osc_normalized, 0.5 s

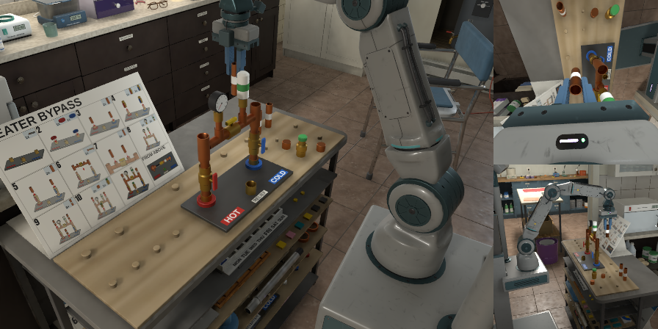R 581 -140 289, 1 -1 -100, -99 11 -1, 22. Base. Camera 55 705 696, 41 -71 -58, -86 -51 2

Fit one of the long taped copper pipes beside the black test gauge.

[-0.118, 0.537, 0.482, 0.000, 0.000, 0.000, 1.00, 0.000, 0.000, 0.000]
